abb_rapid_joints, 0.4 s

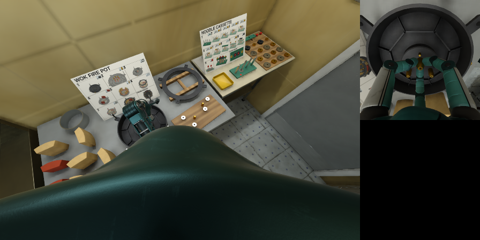R joints -35 9 111 -22 -85 -150, 420 193 98, 0 0 -100, -100 -1 0, 11, tips 0 -14 151, 13 7 151, -12 7 150. Torso joints 730. Base. Camera 90 -1 802, 41 -1 -91, -2 -100 0
MoveAbsJ [-35.4,8.6,110.7,-21.6,-85.2,-149.7], vmax, fine, tool0;
g_MoveTo 11.1;
Set_thumb [0.0,-13.6,150.5];
Set_index [12.6,7.3,150.7];
Set_middle [-11.6,6.7,150.3];
Set_torso [729.8];
Set_base [0.0,0.0,0.0];

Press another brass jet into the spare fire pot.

MoveAbsJ [-36.3,7.6,106.8,-23.2,-81.0,-147.6], vmax, fine, tool0;
g_MoveTo 16.9;
Set_thumb [0.0,9.5,136.5];
Set_index [-17.3,-10.7,126.7];
Set_middle [17.5,-10.4,127.3];
